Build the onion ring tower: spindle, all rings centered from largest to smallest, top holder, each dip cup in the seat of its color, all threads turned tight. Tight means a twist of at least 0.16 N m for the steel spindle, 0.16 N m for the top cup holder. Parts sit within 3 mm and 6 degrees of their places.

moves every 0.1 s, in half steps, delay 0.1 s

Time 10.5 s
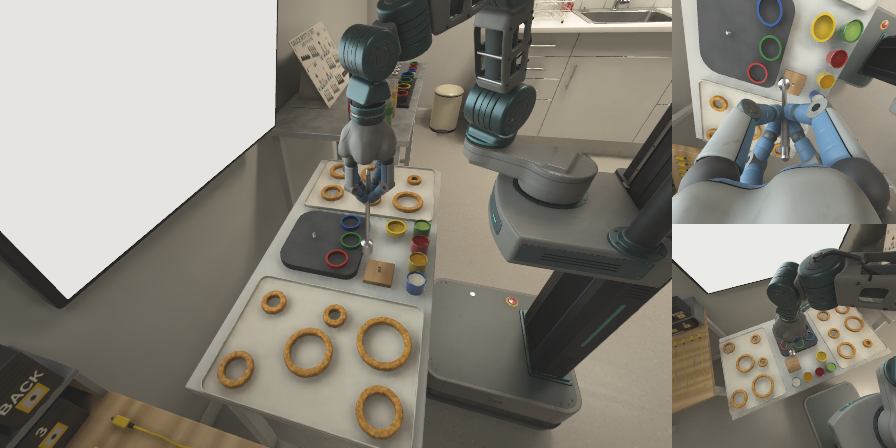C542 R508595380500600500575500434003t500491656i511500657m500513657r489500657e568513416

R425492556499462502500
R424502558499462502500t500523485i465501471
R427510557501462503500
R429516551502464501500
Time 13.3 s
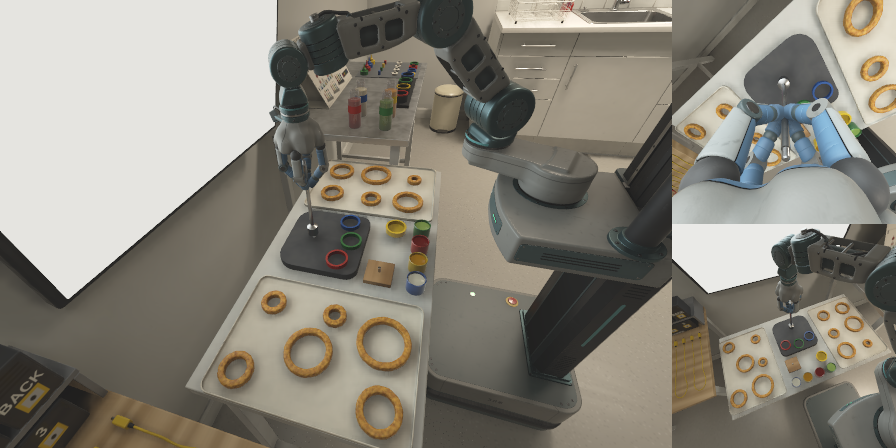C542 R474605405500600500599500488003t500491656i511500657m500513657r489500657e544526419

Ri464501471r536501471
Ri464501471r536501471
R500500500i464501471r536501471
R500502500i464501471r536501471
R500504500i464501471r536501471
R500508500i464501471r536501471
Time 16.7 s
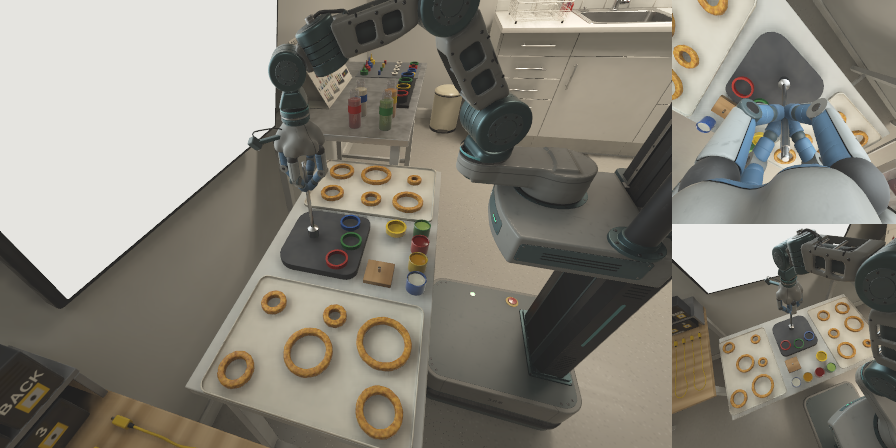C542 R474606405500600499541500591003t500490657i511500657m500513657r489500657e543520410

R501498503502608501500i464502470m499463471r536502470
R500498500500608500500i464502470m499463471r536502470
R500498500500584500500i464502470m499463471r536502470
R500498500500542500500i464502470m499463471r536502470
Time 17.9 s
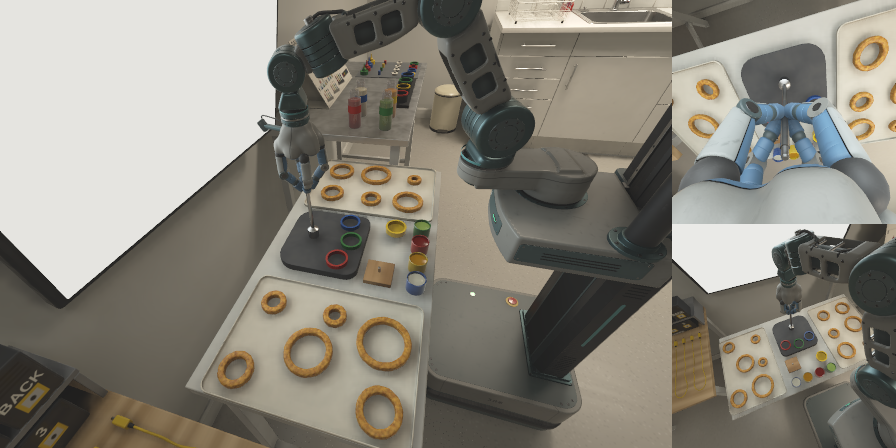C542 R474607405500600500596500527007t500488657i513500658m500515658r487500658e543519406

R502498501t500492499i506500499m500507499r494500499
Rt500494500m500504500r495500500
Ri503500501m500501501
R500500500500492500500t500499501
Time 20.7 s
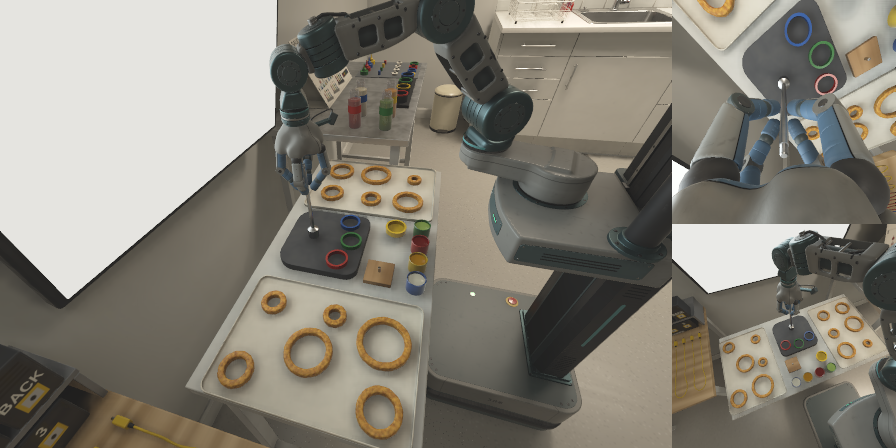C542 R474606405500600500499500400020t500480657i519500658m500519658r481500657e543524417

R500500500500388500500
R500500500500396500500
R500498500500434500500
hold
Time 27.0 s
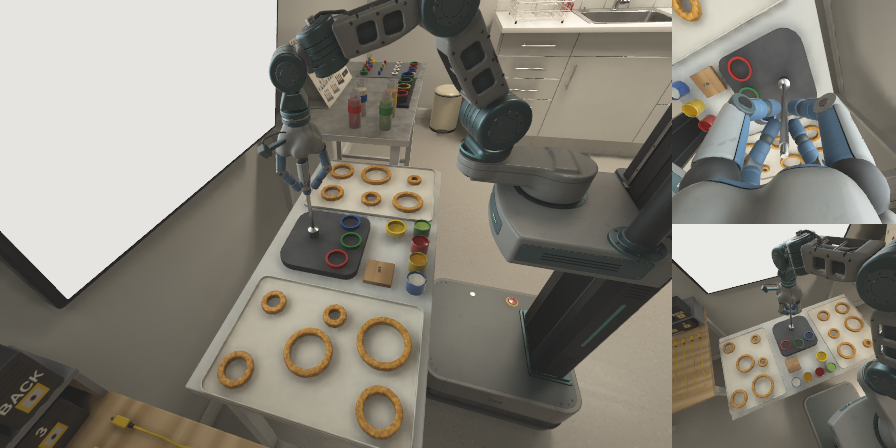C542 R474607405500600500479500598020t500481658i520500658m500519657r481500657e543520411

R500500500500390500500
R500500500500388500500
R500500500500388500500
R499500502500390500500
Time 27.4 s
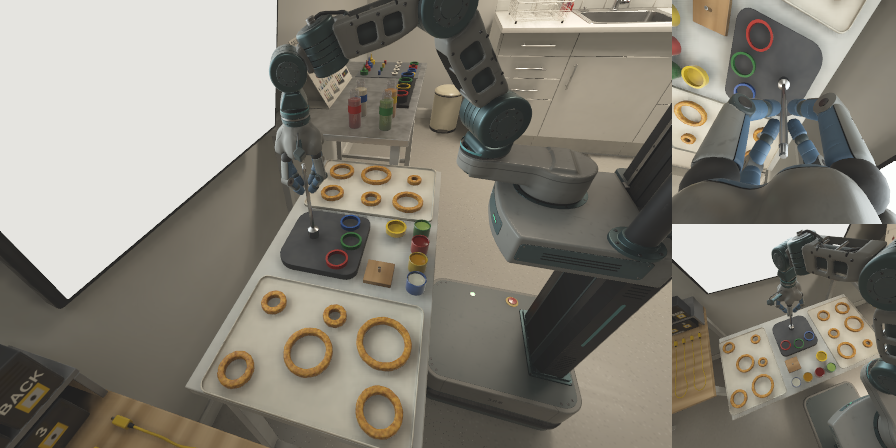C542 R474607405500600500415500553020t500481658i520500658m500519657r481500657e543521412

R500500500500390500500
R500500500500390500500e502510513
R500500500500388500500
R502500501500388500500
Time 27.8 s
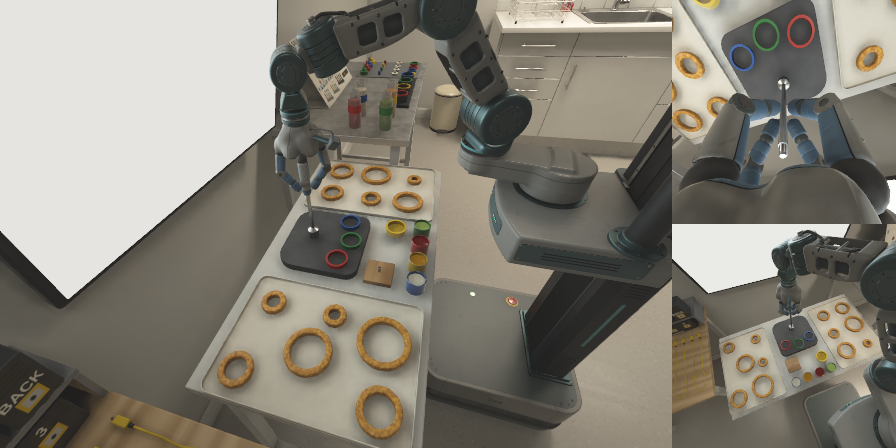C542 R474607405500600500403500475020t500481658i520500658m500519657r481500657e543522415

R500500500500390500500
R500500500500390500500
R499500502500390500500
R500500500500388500500
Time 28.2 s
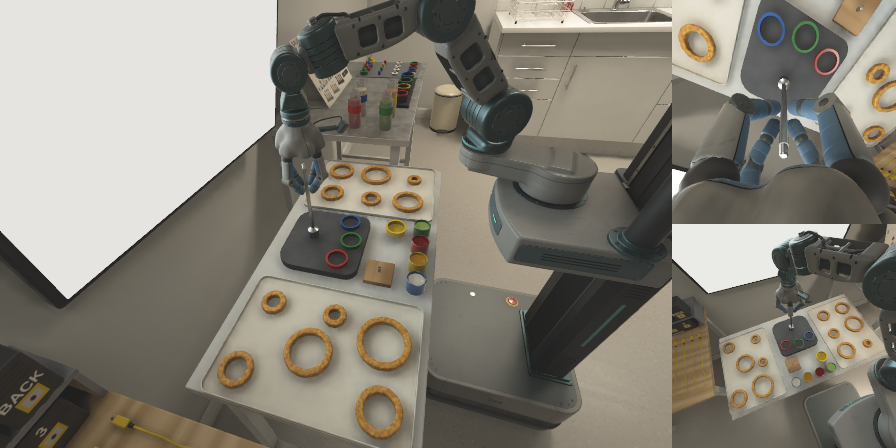C542 R474607405500600500451500413020t500481658i520500658m500519657r481500657e543524416

R501500498500388500500
R500498500500390500500
R500500500500390500500
R500500500500396500500
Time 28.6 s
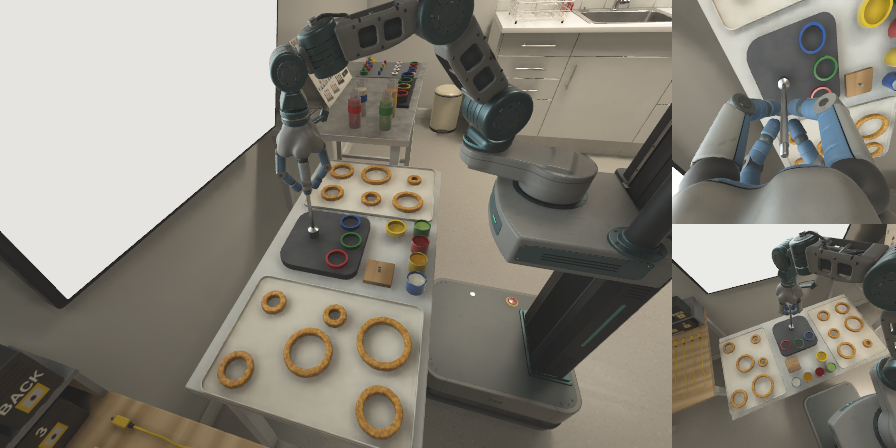C542 R474606405500600500529500404020t500481658i520500658m500519657r481500657e543525417

R500500500500434500500
R500500500499474502500
hold
Rt500505500i494500500m500495500r505500500
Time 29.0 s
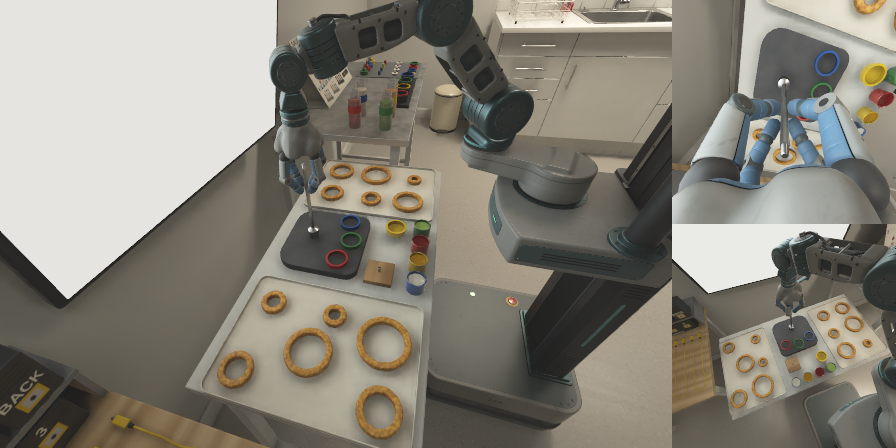C542 R474607405500600500571500430020t500481658i520500658m500519657r481500657e543525418

hold
Rt500506500i494500500m500495500r505500500
Rt500506500i494500500m500495500r505500500
Rt500506500i494500500m500495500r505500500
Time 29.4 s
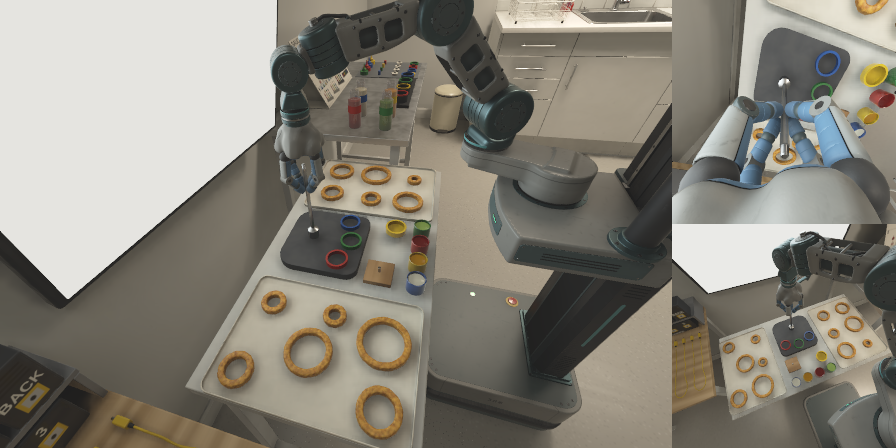C542 R474607405500600500571500430010t500486658i515500658m500515657r485500657e544525418

Rt500500499i499500499m500500499r505500500
Rt500507496i490500495m500491496r508500496
Rt500517490i476500485m500477486r522500486
Rt500521488i470500480m500472482r527500481
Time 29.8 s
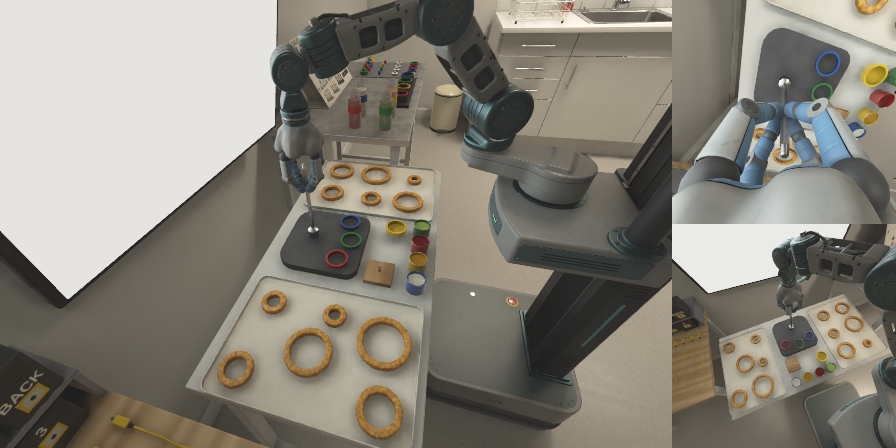C542 R474607405500600500571500430007t500488658i513500658m500514658r488500658e544525418

Rt500519488
R502498501500508500500m500473482
R502498501500544500500
R501498498501586498500t500518489
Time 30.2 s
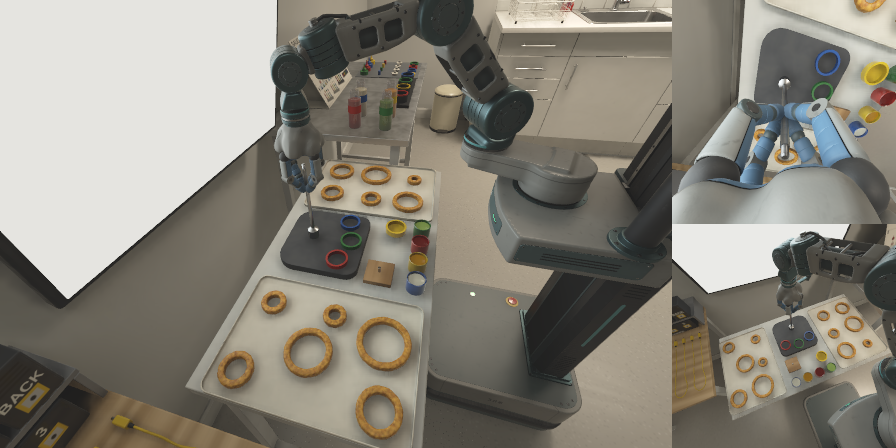C542 R474607405500600500567500426004t500490657i512500658m500512657r489500657e544525418

R501498498501608498500t500521487i468500477m500470478r529500478
R501498498500610500500t500523485i465500473m500466475r532500475e500498500
R503498499500610500500t500525483i462500470m500464472r535500472
R501498498500610500500
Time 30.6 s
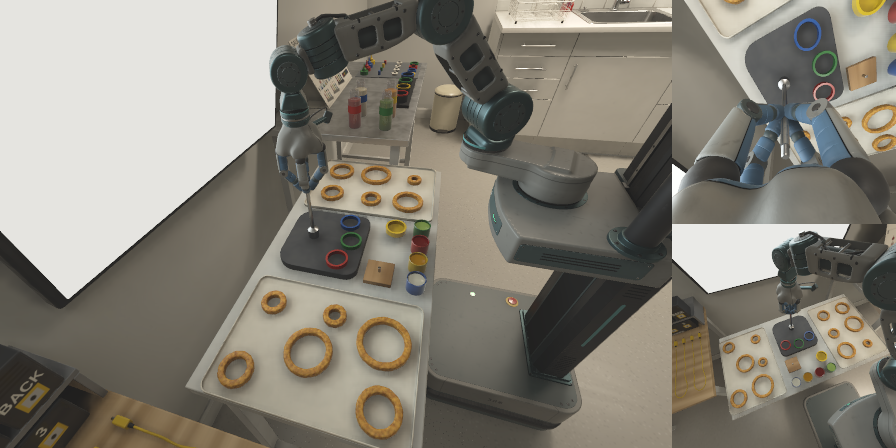C542 R474607405500600500498500400003t500490657i512500658m500512657r490500657e543524417

R501498498500612500500
R501498498500612500500
R501498498500612500500
R499498497500612500500
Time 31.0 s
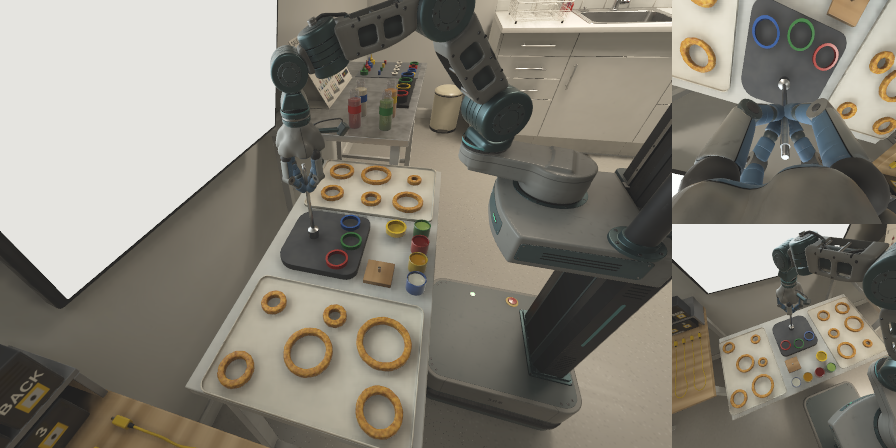C542 R475607405500600500426500433003t500490657i512500658m500512657r490500657e543523416

R499498497500610500500
R498498499500610500500
R498498499500612500500
R498498499500612500500
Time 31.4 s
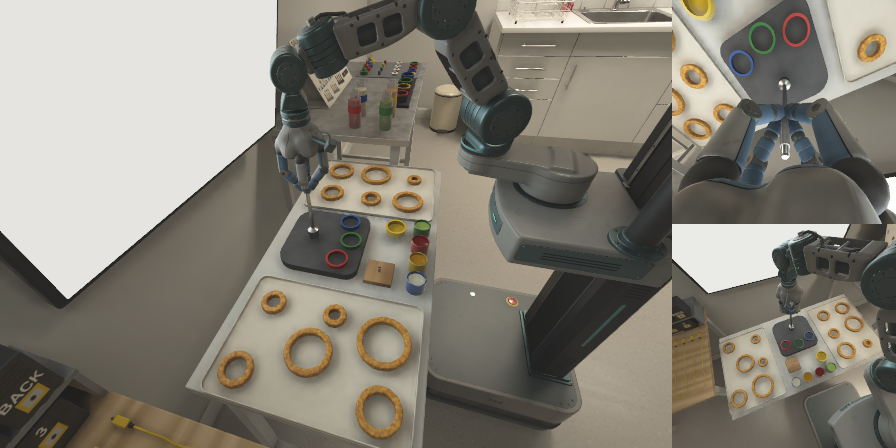C542 R475607405501600500400501506003t500490657i512500658m500512657r490500657e543522414

R498498499500610500500
R498498499500610500500e501498496
R498498499502612501500
R498498499502612501500
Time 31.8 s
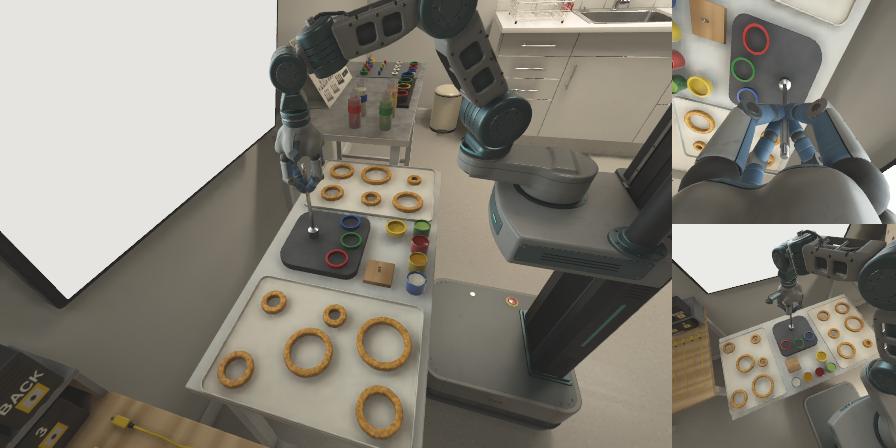C542 R475607405501600500435501576003t500490657i512500658m500512657r490500657e543521413

R498498499499612502500
R497498501499612502500
R497498501500612500500
R497498501500610500500
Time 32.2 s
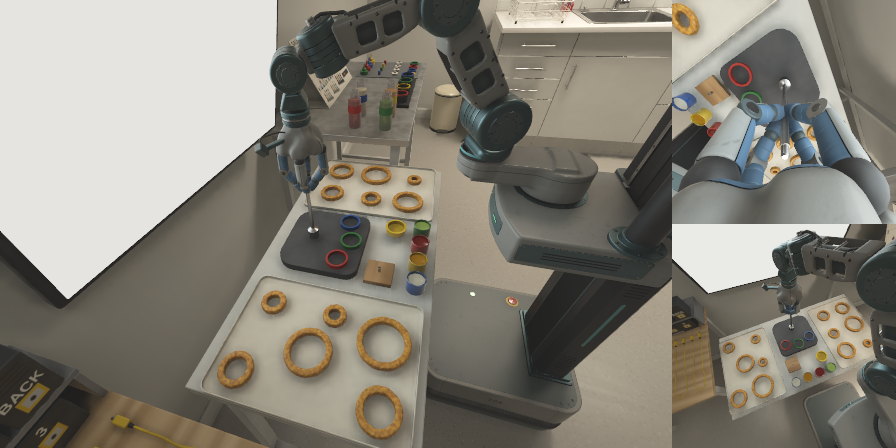C542 R475607405500600500511500599003t500490657i512500658m500512657r490500657e543520410

R499498502500610500500
R499498502500612500500m501464472
R499498502500612500500
R499498502502604501500e500498494
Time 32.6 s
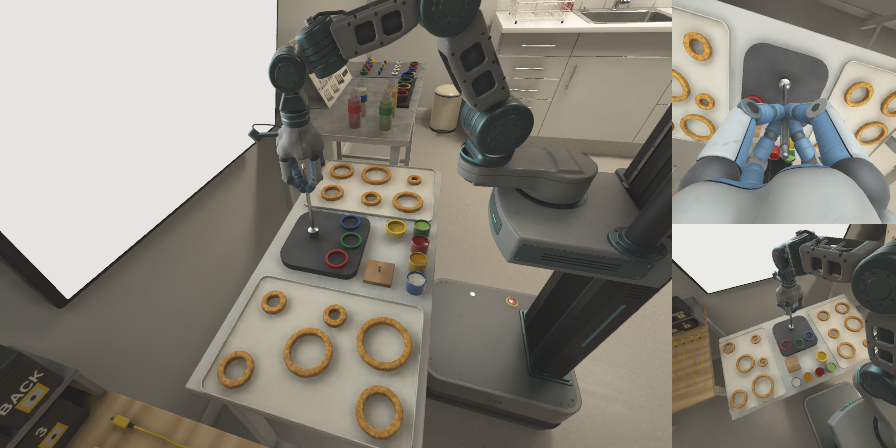C542 R474607405500600499579500561003t500490657i512500658m500512657r490500657e543519408

R500498500502566501500t500524484m501464472
R502498501500526500500m501464472
Rm501464472
Rt500519488i468500477m501470479r529500479
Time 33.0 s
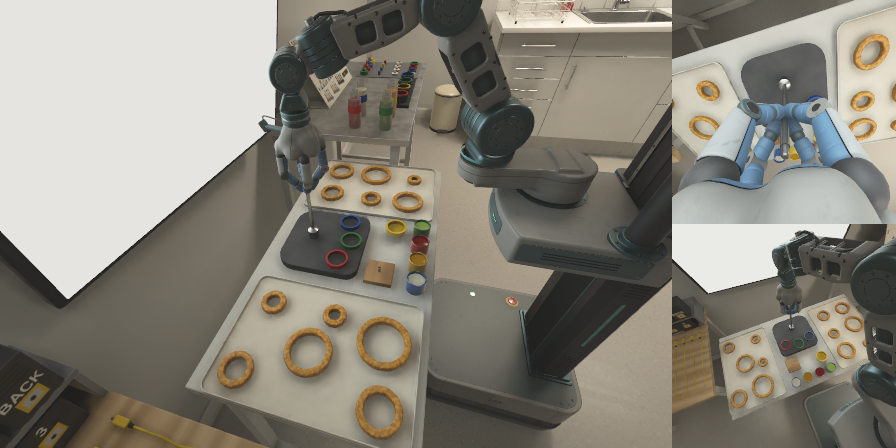C542 R474607405500600500597500525003t500490657i512500658m500512657r490500657e543519407

Rt500517490i471500480m501473482r525500482
Rm502473482
Rm502473482
R501498503m502473482
Rm502473482
Rm502473482
Rt501520488i468500477m502470478r529500478
Rt501522486i465500473m502466475r533500475
Rt501524484i462500470m502464472r535500472
Rt500513493i479500487m501480488r519500488
Rt500499500i501500500m500501500r499500500
Rt500498500i502500500m500502500r498500500
Rt500496500i504500500m500504500r496500500
R502498501t500493499i507500499m500507499r493500499
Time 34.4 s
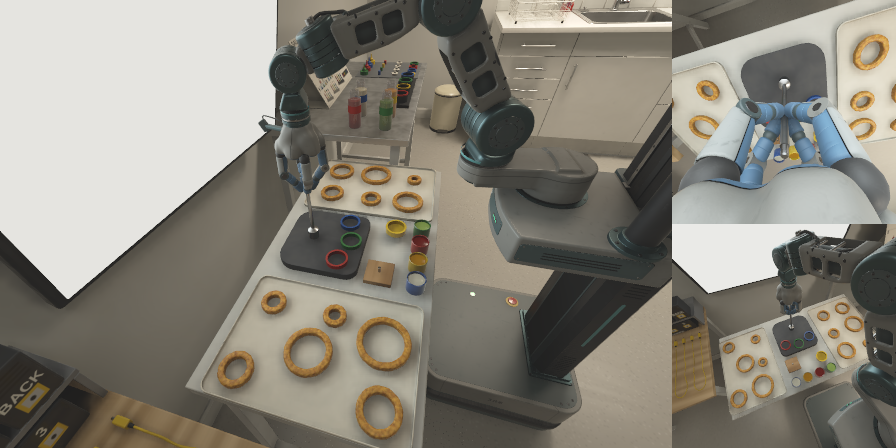C542 R474607405500600500597500526008t500487658i514500658m500514658r487500657e543519407

Rt500492500m500506500r493500500
Rt500496500i503500500m500503500r496500500
hold
R500500500500476500500
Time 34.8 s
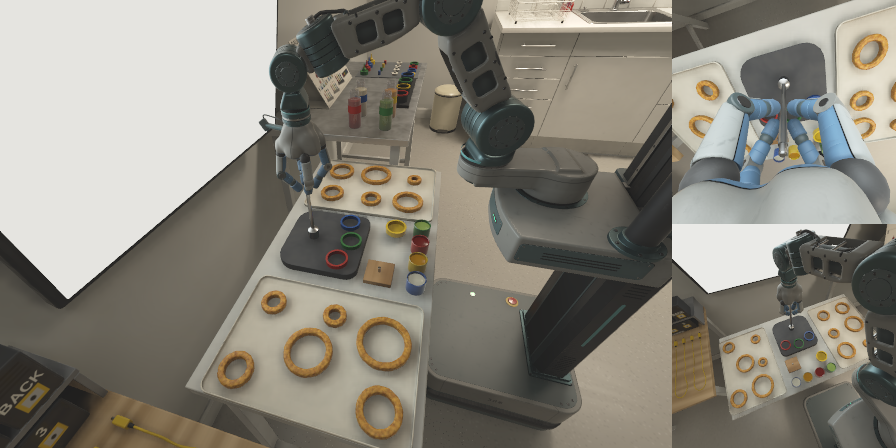C542 R475607405500600500597500525021t500480657i520500657m500520657r480500657e543519407

R500500500500434500500
R500500500500402500500
R500500500500390500500
R500500500500388500500
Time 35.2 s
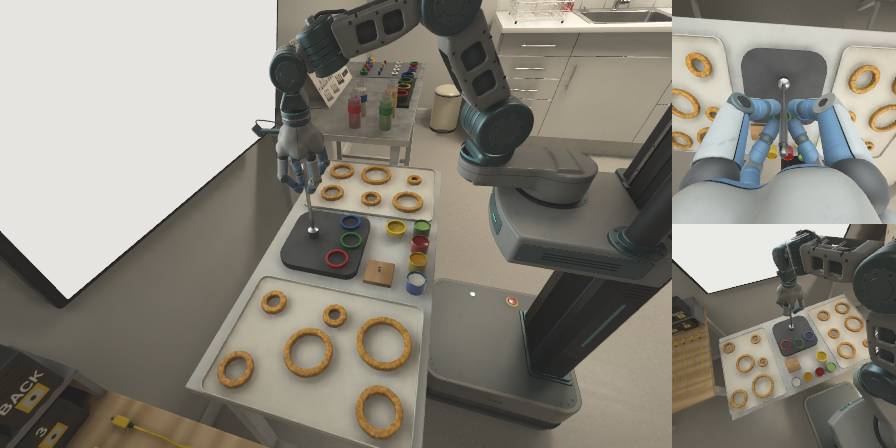C542 R475607405500600500579500562021t500480657i519500658m500520657r480500657e543519408

R500500500500388500500
R500500500500388500500
R500500500500390500500
R500500500500390500500
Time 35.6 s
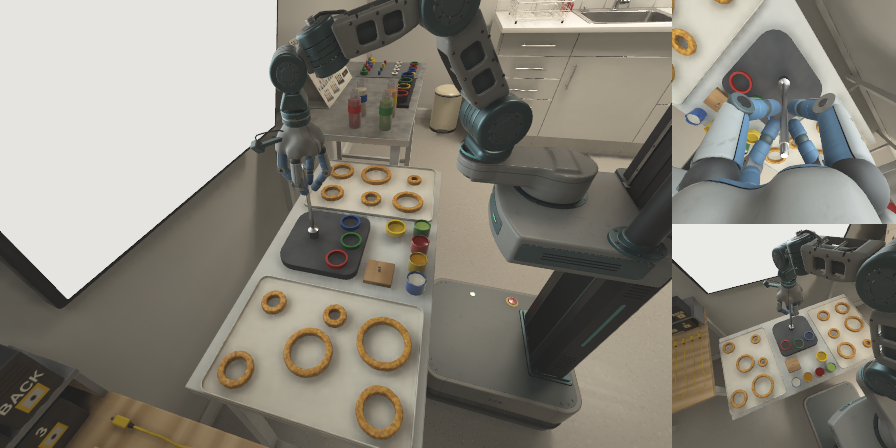C542 R475607405500600500509500600021t500480657i519500658m500520657r480500657e543520410

R500500500498388499500
R499500502498388499500
R499500502500390500500
R500500500500390500500
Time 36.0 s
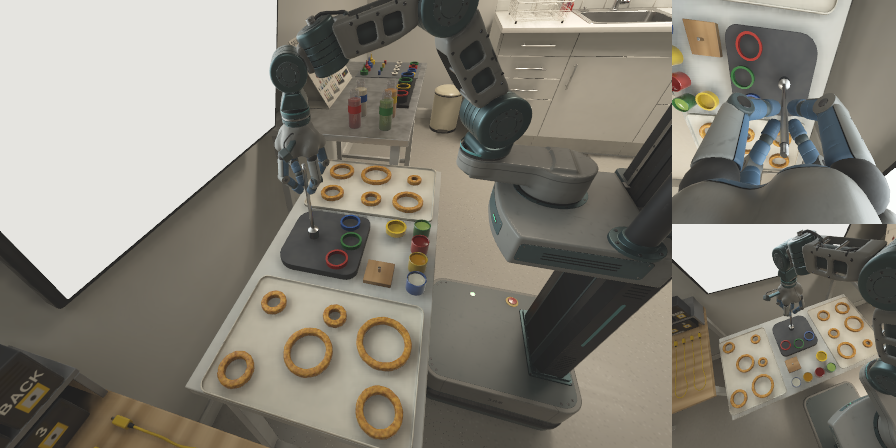C542 R475607405500600500435500576021t500480657i519500658m500520657r480500657e543521412

R501498498500390500500
R500500500500388500500e502508513
R502500501500388500500
R502500501500390500500
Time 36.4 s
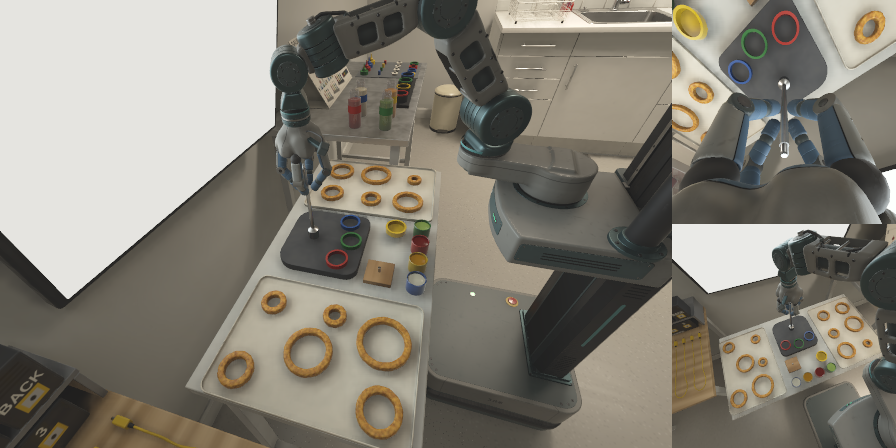C542 R475607405500600500400500505021t500480657i519500658m500520657r480500657e543522414

R500500500500390500500
R498500499500388500500
R500500500500388500500
R502500501500390500500
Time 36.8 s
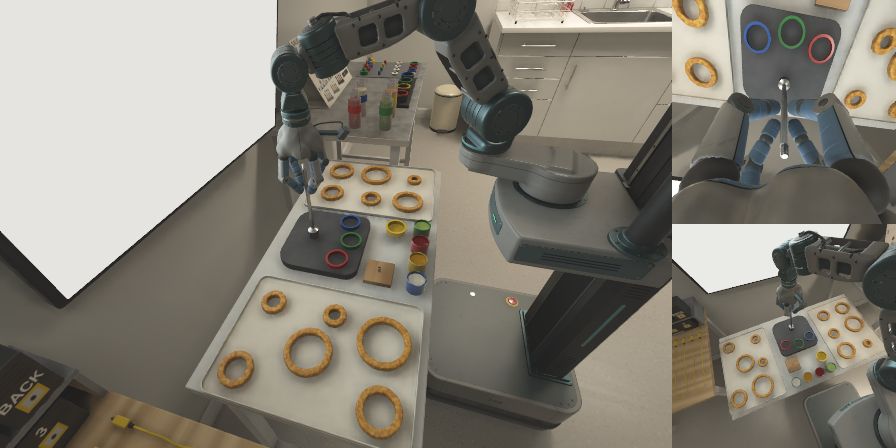C542 R475607405500600500427500431021t500480657i519500658m500520657r480500657e543523416

R500500500500390500500
R500500500500390500500
R500500500500388500500
R500498500500388500500
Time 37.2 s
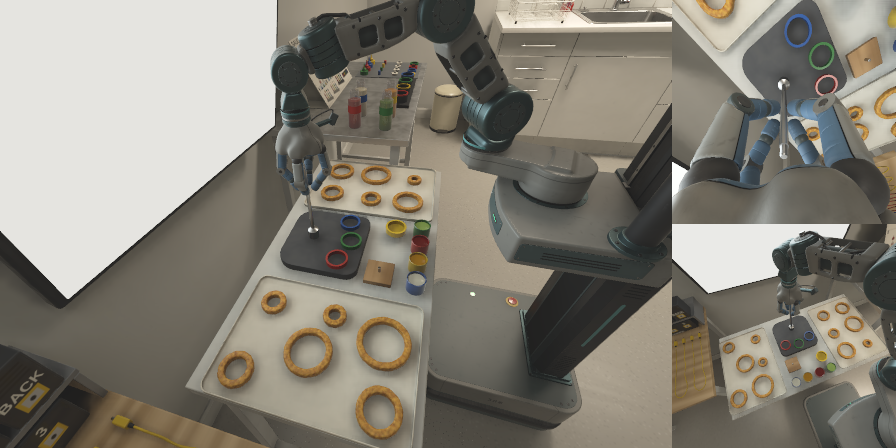C542 R475607405500600500499500400021t500480657i519500658m500520657r480500657e544524417

R500498500500390500500
R500500500500414500500
R500500500499456502500
hold
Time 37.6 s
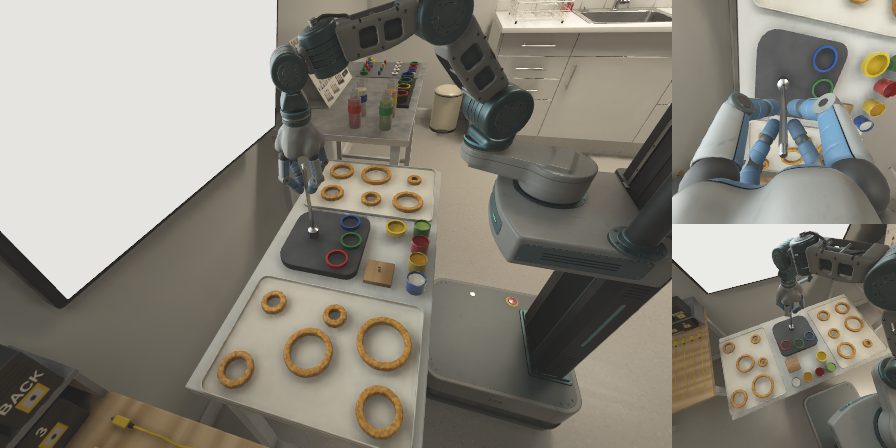C542 R475607405501600500567500426021t500480657i519500658m500520657r480500657e543525418

R500500500500500500500
Rt500505500i495500500m500496500r504500500
R500500500
Rt500505500i494500500m500496500r504500500
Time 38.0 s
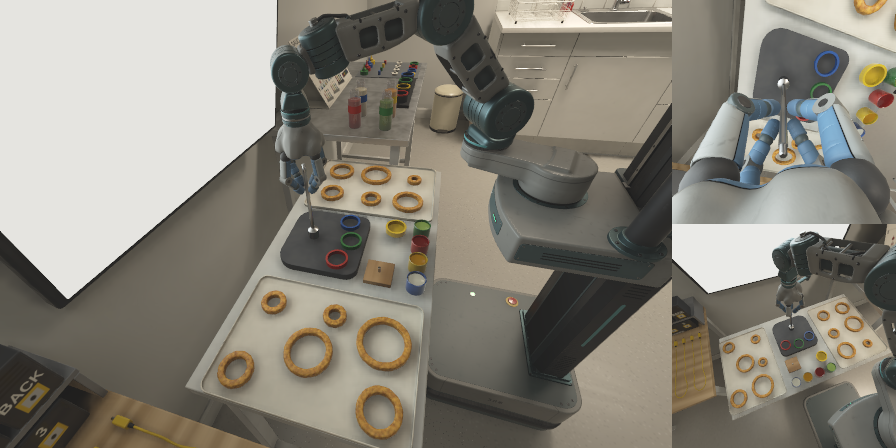C542 R475607405500600500571500430019t500481657i518500658m500519657r481500657e544525418

Rt500505500i494500500m500496500r504500500
Rt500505500i494500499m500496500r504500500
Rt500501500i494500500m500496500r504500500
Rt500499499i499500499m500495500r499500500
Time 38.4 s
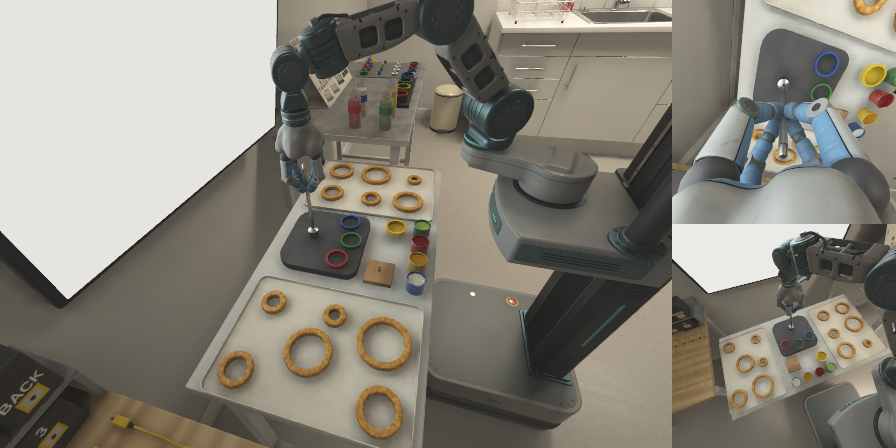C542 R475607405500600500571500430008t500487658i512500658m500514657r485500658e544525418

Rt500511494i485500491m500487492r514500492
Rt500521488i471500480m500474482r528500482
Rt500527483i462500470m500465472r537500472
R500498500500524500500m500466473e501504503
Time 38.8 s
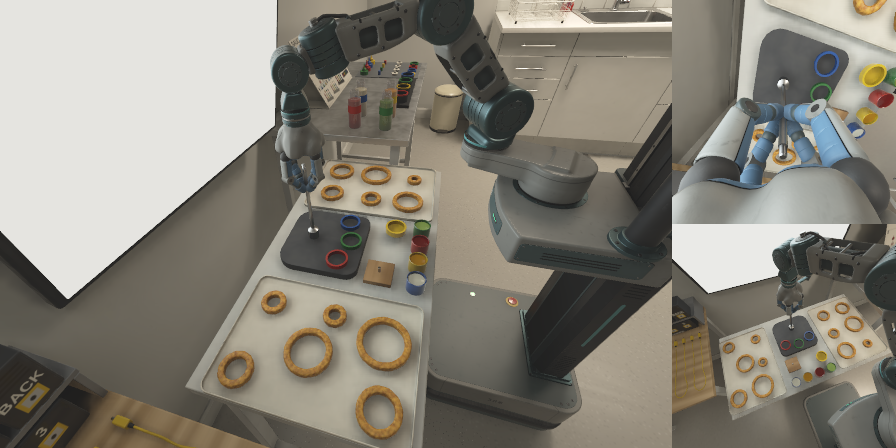C542 R475607405500600500571500430003t500489657i510500657m500511657r487500657e544525418

R501498498500566500500i464500471
R501498498500598500500t500524484
R498498499500610500500
R498498499500612500500
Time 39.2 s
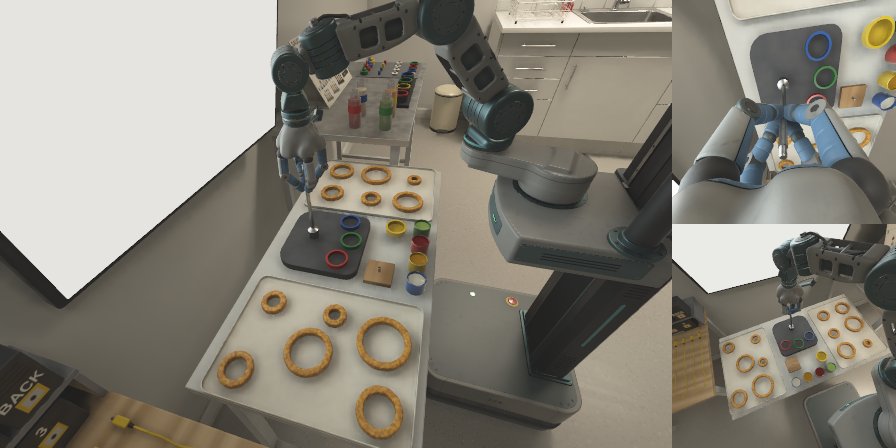C542 R475607405500600500528500404003t500489657i509500657m500511656r487500657e544525418

R498498499500612500500
R498498499500612500500
R499498502500612500500
R499498502500610500500
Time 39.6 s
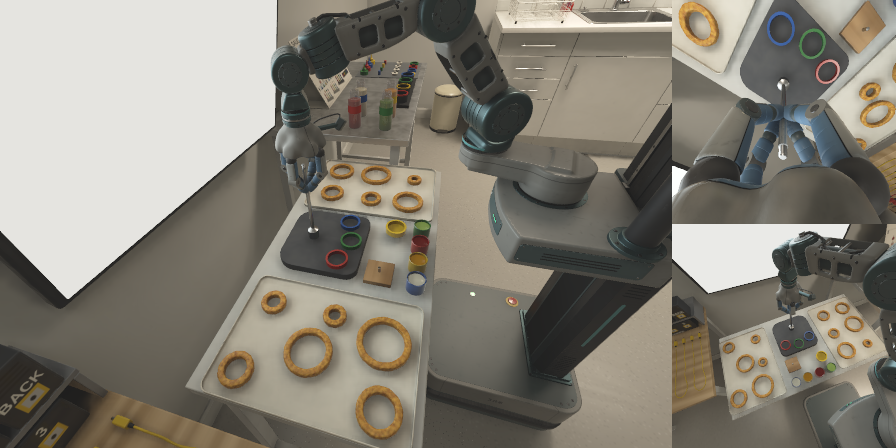C542 R475607405500600500450500414003t500489657i510500657m500511656r487500657e544523416

R499498502500610500500e500498500
R499498502500612500500
R499498502500612500500
R499498502500612500500
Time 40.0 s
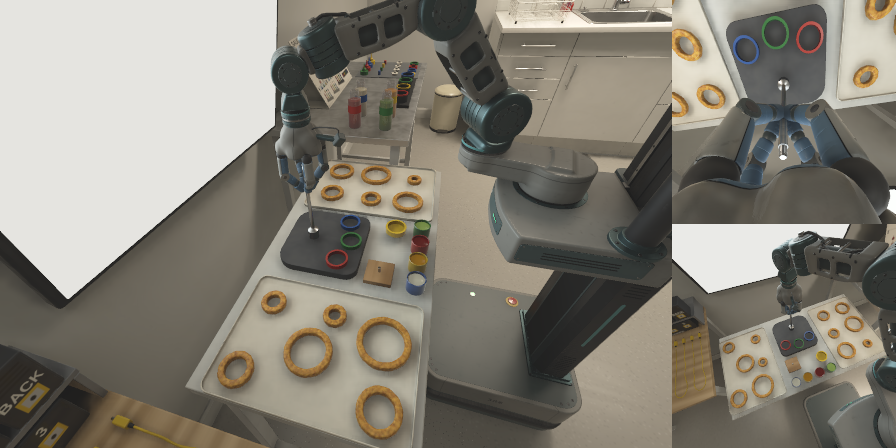C542 R475607405500600500403500476003t500489656i509500657m500511656r487500657e543523415

R501498503500612500500
R501498504500612500500
R501498504500612500500
R502498505500612500500
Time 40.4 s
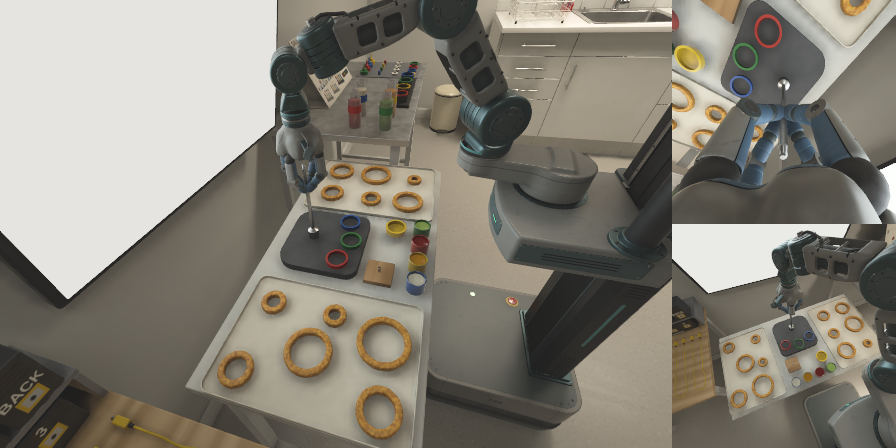C542 R474607405500600500416500554003t500489657i510500657m500511656r487500657e543521413

R503498503500612500500
R503498503500612500500
R503498503500612500500
R504498501501612498500
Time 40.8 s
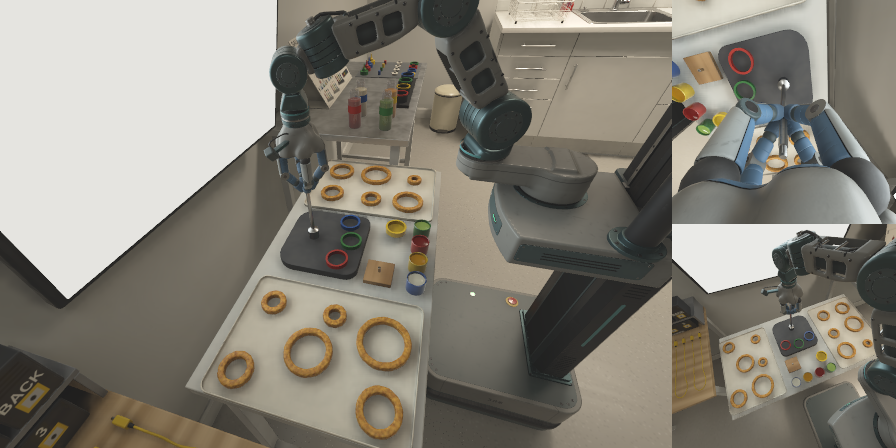C542 R474607405500600500481500598003t500489657i510500657m500511656r487500657e543520411

R504498501501610498500e499498496
R504498501500610500500
R504498501500612500500
R504498499500612500500
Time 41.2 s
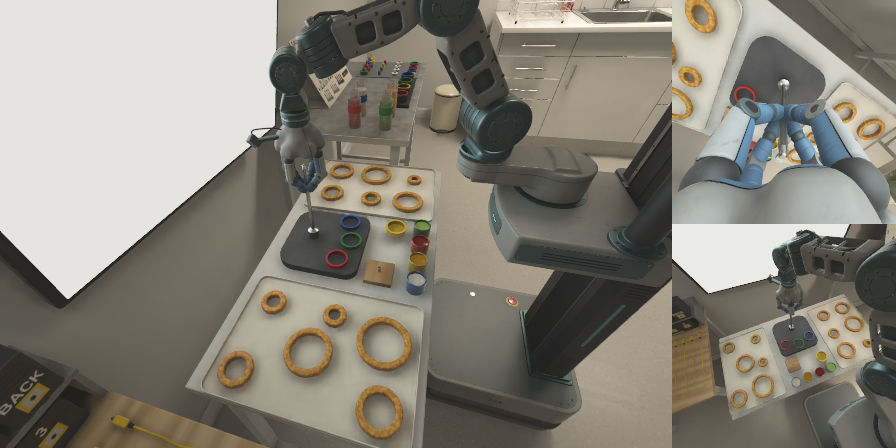C542 R474607405500600500557500582003t500489657i509500657m500511656r487500657e543520410

R504498499500610500500
R504498499500586500500
R503498499501544498500
Ri464499472m499466473r536499472
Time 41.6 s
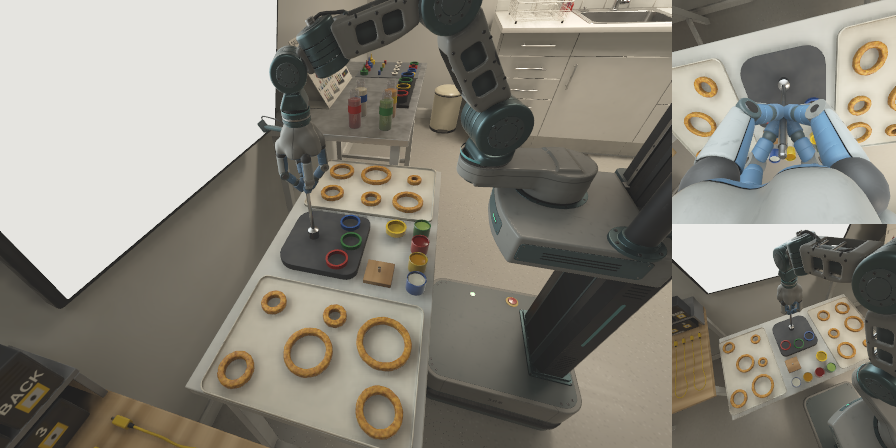C542 R474607405500600500596500527003t500489657i510500657m500511656r487500657e543519407

hold
R503498499500500500500
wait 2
Rt500518489i472499480m499473481r529499480
Rt500506497i490500495m500490495r510500495
Rt500499500i501500500m500501500r499500500
Rt500497500i503500500m500503500r497500500
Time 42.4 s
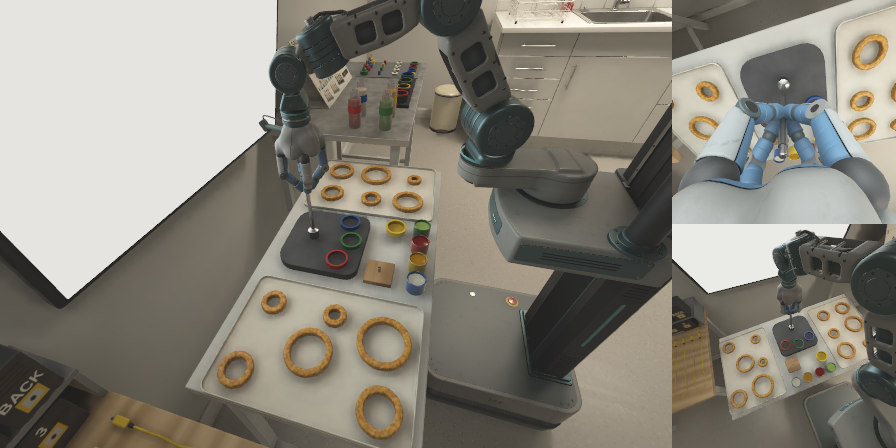C542 R474607405500600500597500525005t500488657i510500658m500512657r487500657e543519407

Rt500496499i504500499m500505499r495500499
Rt500494500i508500499m500507500r494500500
Ri508500499m500505500r497500500
Ri505500500m500503501
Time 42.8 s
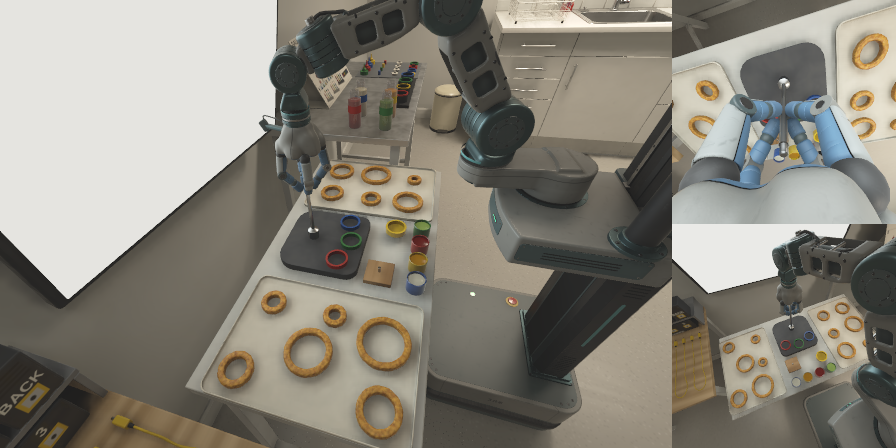C542 R475607405500600500597500525017t500482657i517500657m500518657r481500657e543519407

R500500500500492500500i501500500
R500500500500456500500
R500500500500414500500
R499500502500392500500
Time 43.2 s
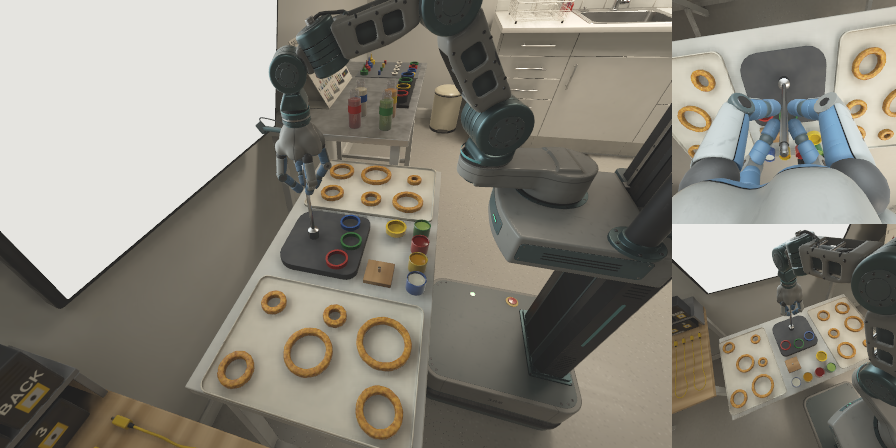C542 R475607405500600500589500545020t500481657i520500657m500520657r481500657e543519407

R500500500500390500500
R500500500500390500500
R500500500500388500500
R500500500498388499500
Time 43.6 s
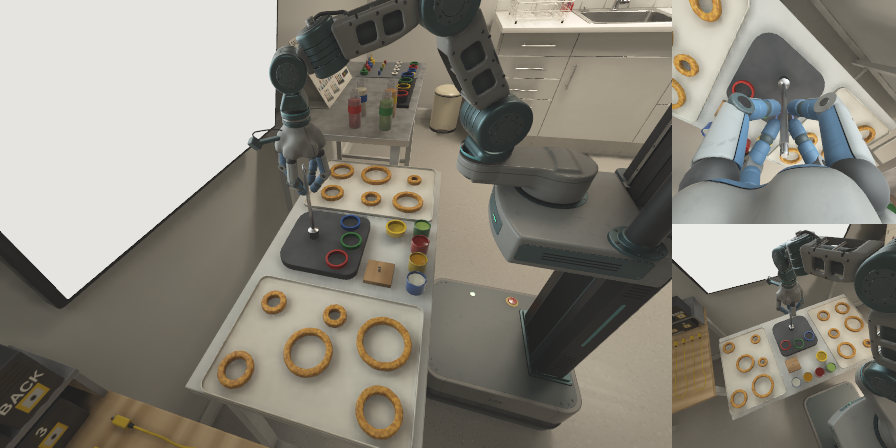C542 R475607405500600500530500596020t500481657i520500657m500520657r481500657e543519409

R500500500498390499500
R499500502500390500500
R500498500500388500500e503508516
R500500500500388500500
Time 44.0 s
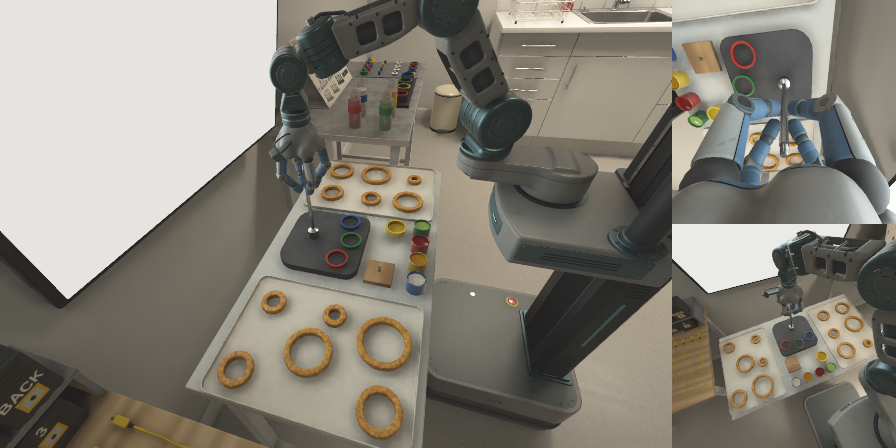C542 R475607405500600500451500587020t500481657i520500657m500520657r481500657e543520411

R501500503500390500500
R500500500500390500500
R501500498500388500500
R500500500500388500500
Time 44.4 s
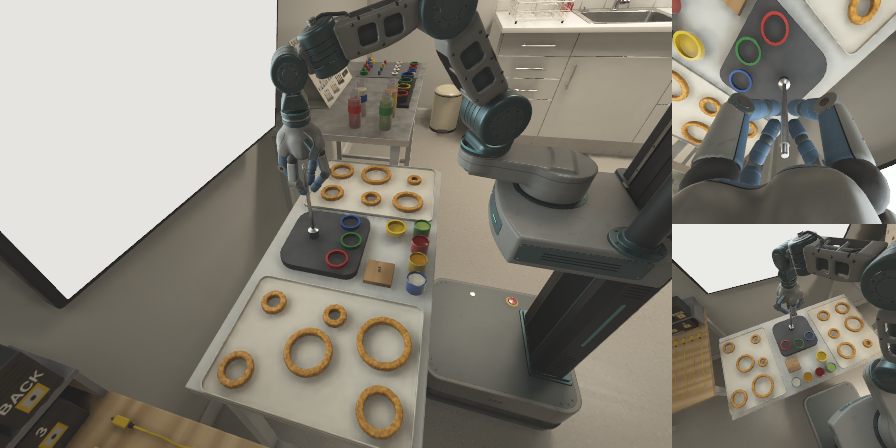C542 R475607405500600500403500525020t500481657i520500657m500520657r481500657e543522414

R500500500500390500500
R500500500500390500500
R500500500500390500500
R500498500500390500500
